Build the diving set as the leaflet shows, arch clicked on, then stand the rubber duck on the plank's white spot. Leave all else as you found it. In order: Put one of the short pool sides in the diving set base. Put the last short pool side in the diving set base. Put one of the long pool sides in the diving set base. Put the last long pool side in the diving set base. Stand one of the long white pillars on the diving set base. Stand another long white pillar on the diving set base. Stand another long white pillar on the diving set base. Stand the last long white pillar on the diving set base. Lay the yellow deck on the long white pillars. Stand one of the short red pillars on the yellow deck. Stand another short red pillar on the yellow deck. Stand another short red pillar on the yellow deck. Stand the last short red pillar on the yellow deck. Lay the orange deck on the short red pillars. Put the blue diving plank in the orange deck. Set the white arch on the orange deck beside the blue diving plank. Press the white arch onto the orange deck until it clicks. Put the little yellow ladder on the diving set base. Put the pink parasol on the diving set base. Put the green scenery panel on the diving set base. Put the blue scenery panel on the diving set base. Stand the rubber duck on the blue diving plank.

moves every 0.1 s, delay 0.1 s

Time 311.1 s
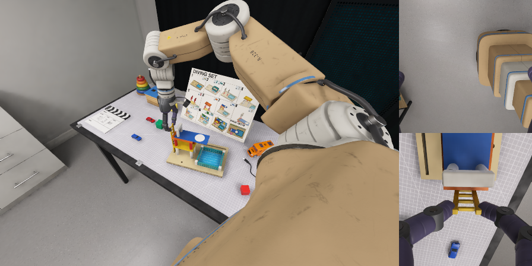C545 R472610371499600498469497405023t500481645i500520646e519521349 L370560224500600500565500576126t500575646i500426647e402489179 E450545

hold
R501499498
R501500498
R501501498500499500500
R501501498
R501502499
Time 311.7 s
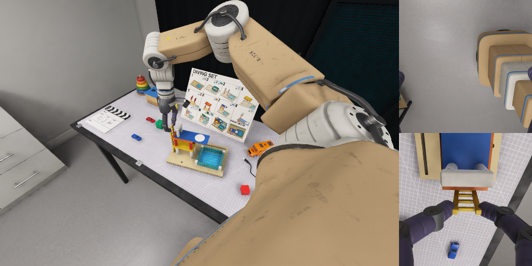C545 R472610371499600497469497405023t500481645i500520646e519521349 L370560224500600500565500576126t500575646i500426647e402489179 E450545

R501503499
R501503499
R501503499
R501503499
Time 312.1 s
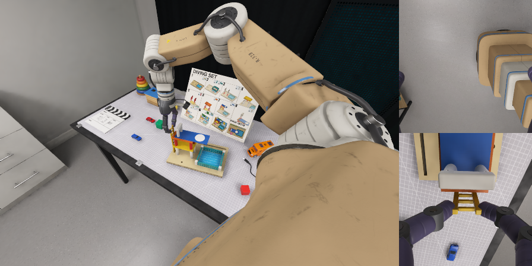C545 R472612371499600497470497405023t500481645i500520646e519522350 L370560224500600500565500576126t500575646i500426647e402489179 E450545

R501503499
R501502499
hold
hold
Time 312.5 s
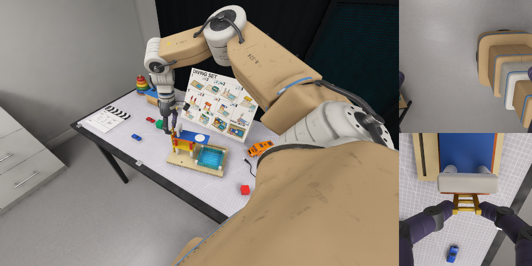C545 R472614371499600497470497405023t500481645i500520646e518523350 L370560224500600500565500576126t500575646i500426647e402489179 E450545

Rt500526488i500459477
Rt500510497i500483494
Rt500499500i500501500
R501500499t500497500i500503500
Rt500496500i500504500
Rt500494500i500505500
hold
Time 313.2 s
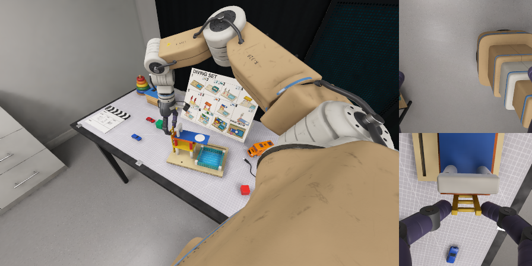C545 R472614371499600497470497405030t500477645i500524647e518523350 L370560224500600500565500576126t500575646i500426647e402489179 E450545

Ri500502500
R501497498
R501487498
R502475499t500495501i500505500
